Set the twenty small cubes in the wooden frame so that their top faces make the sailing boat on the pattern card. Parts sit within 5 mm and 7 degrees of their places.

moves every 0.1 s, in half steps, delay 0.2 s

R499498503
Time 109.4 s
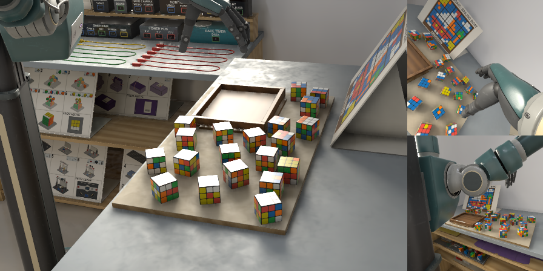C527 R497588519500600500600500499096t515488623i521606624m504606625r487607622l472604602e403530475

hold
Ri501500500r500489501l500498501
R497500503i502500500m501500500r500458494l502476507
Rm502500500r502436467l506446496
Rm502500500r503449447l507439468
Ri501500500r502476456l505460455
Rl501489465
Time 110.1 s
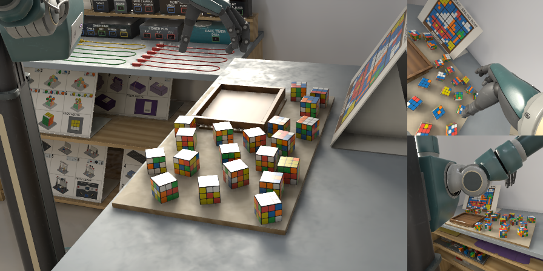C527 R497588520500600500600500499096t515488623i523605624m505606625r488563614l474578609e403530475

Rl500501483
Rr500500498l500501494
Rr500501496l501500497 B500504497
B501513490
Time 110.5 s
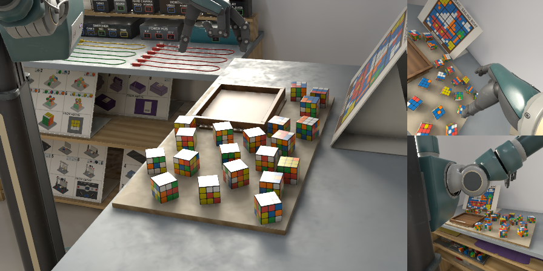C527 R497588520500600500600500499096t515488623i524605624m506606625r490539570l478539563e403530475

Rr500500498 B502526479
Rr500500499 B503540469
B503552460
B504560453
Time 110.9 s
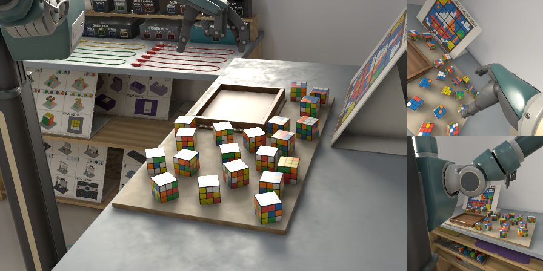C527 R495588521500600500600500495096t515488623i524605624m506606625r490540567l479539560e398530484

B505565448
B506568446
B506568447
B506564449
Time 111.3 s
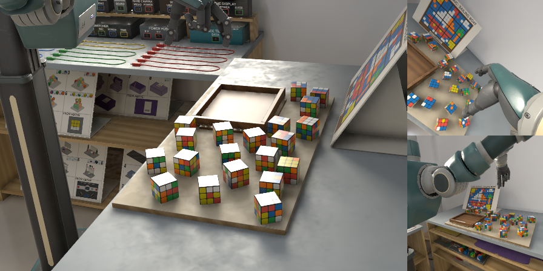C527 R488588532500600500599500484096t515488623i524605624m506606625r490540566l479539560e389530502

B505558454
B504549461
B503538470
B502524480
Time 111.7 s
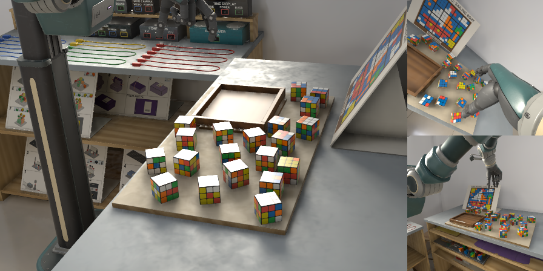C527 R483588544500600500595500470096t515488623i524605624m506606625r490540566l479539560e380530528

B501511491
hold
hold
hold
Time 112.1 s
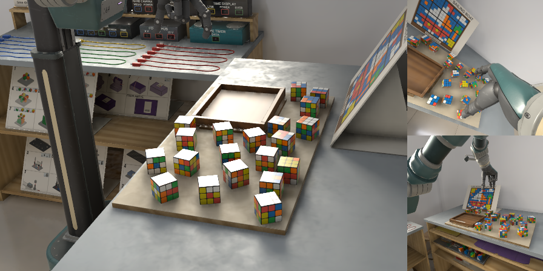C527 R481588549500600500593500463096t515488623i524605624m506606625r490540566l479539560e377531540

hold
hold
hold
hold
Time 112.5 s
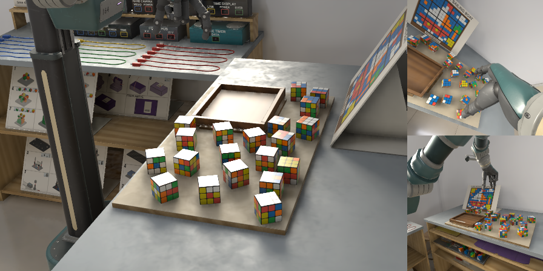C527 R481588548500600500593500464096t515488623i524605624m506606625r490540566l479539560e377530540

hold
hold
R497498497
R495498487501502497500
R492498473503502497500
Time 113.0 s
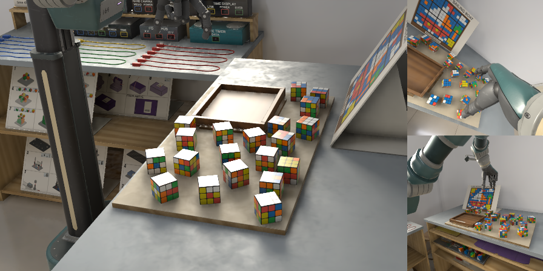C527 R481588549500600500593500464096t515488623i524605624m506606625r490540566l479539560e377530540

R489500461503502497500e477534490
R487504449505502496500e473544487
R487508443507502495500e470556484
R485516439509500495500
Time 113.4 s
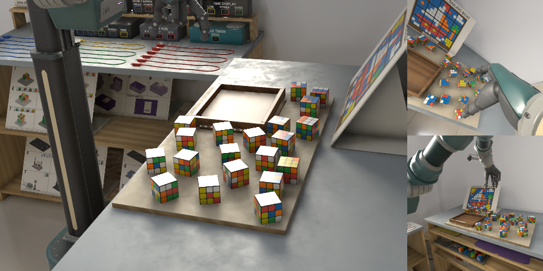C527 R479588543502600501593499463096t515488623i524605624m506606625r490540566l479539560e374535539

R487526439509498495500
R493538443510494494500e487584477
R500548451510490494500e494598474
R511558462510486494500e512598474
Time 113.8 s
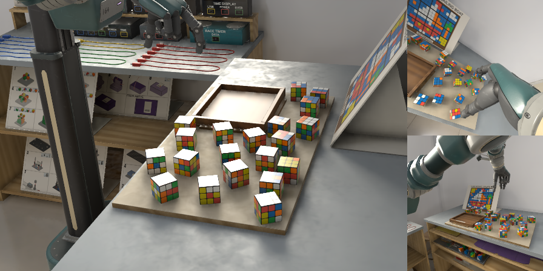C527 R477592529506599508593497463096t515488623i524605624m506606625r490540566l479539560e368551534

R523566472509480496500e525592475
R537570486507474497500
R552570502506470498500
R561568515501466497500e569578480
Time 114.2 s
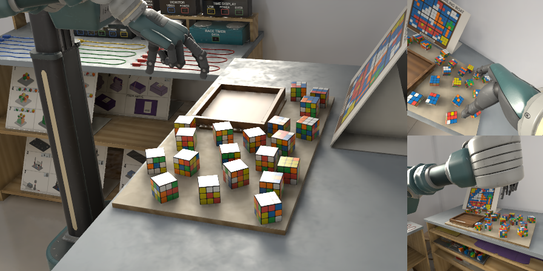C527 R479602522509598516596496471096t515488623i524605624m506606625r490540566l479539560e371566530

R570562527499462498500e577550483
R576548535495460498500e580528486
R578542541490460497500e588524490
R577534543489460498500e588518494
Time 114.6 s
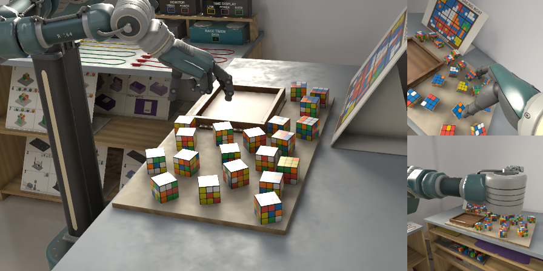C527 R493617524505598520600495498096t515488623i524605624m506606625r490540566l479539560e389583525

R572524543487462499500e585504498
R565516541485464499500e582498501
R555508537482468498500e570494503
R546504532485472499500e560490505
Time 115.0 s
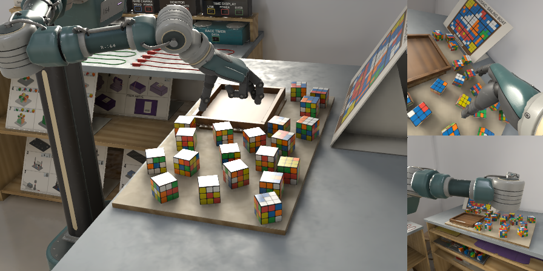C527 R508624532501599513596496526096t515488623i524605624m506606625r490540566l479539560e406585525

R537500524487478499500e549486505
R529498519489482500500e536490505
R518496514491488499500e529490504
R510498509
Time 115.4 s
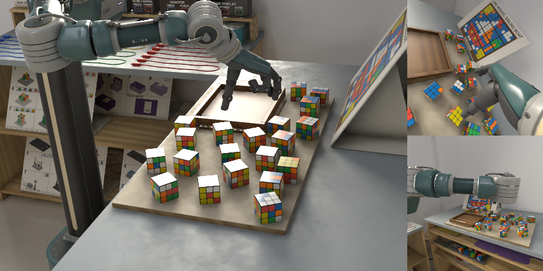C527 R517625537500600504591498542096t515488623i524605624m506606625r490540566l479539560e415583525

R504498505497498499500
R499500503
hold
hold
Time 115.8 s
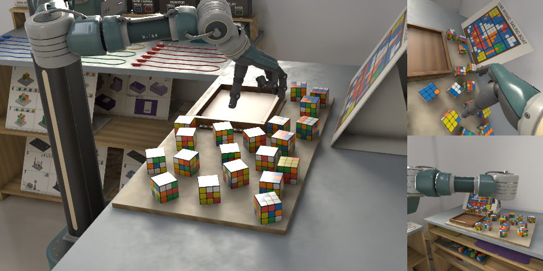C527 R520624538500600500588500547096t515488623i524605624m506606625r490540566l479539560e419581526

hold
R499498503
hold
R498496505
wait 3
R494542517500514500500t500504501i500493501m500496500
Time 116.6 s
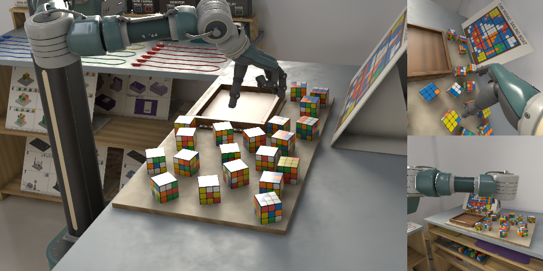C527 R519624538500600500588500548096t515488623i524605624m506606625r490540566l479539560e418581526

R491580531500528500500t500509501i500488501m500491500
R489586534500530500500t500511501i500486501m500488500
R495556526499522498500t500513500i500488500m500488500
R498528516t500512500i500489500m500488500
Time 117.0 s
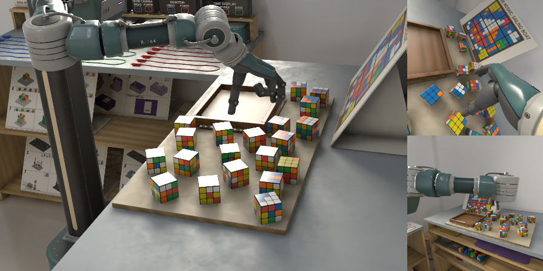C527 R518634542499600500593500537089t515494624i524596626m506600625r490540566l479539560e415585526

R497510508500504500500t500513500i500490500m500488500
Rt500507500i500496500m500489500
Rt500505500i500496500m500495500
Rt500503500l500500499
